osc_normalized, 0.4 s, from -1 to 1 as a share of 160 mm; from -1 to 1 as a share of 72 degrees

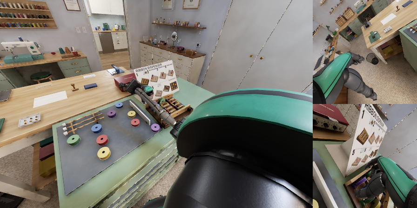R 544 -478 122, -1 -24 -97, 35 -91 22, 47, tips 15 5 125, 15 89 126, 6 44 74, -10 41 66, -21 39 60. L 396 451 455, 0 0 -100, -100 0 0, 96, tips 15 12 123, 21 -106 124, 4 -106 125, -13 -107 122, -28 -104 102. Base. Head -48 37. Camera 102 -65 562, 50 -59 -63, -74 -67 4

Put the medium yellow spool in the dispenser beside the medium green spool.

[0.164, 0.463, -0.157, -0.119, 0.337, 0.197, 0.03, 0.000, 0.000, 0.000, 0.000, 0.000, 0.000, 0.000, 0.000, 0.000, 0.000, 0.000, 0.000, 0.000, 0.000, 0.000, 0.000, 0.000, 0.000, 0.000, 0.000, 0.000, -1.00, 0.000, 0.000, 0.000, 0.000, 0.000, 0.000, 0.000, 0.000, 0.000, 0.000, 0.000, 0.000, 0.000, 0.000, 0.000, 0.000, 0.000, 0.000, 0.000, 0.000]
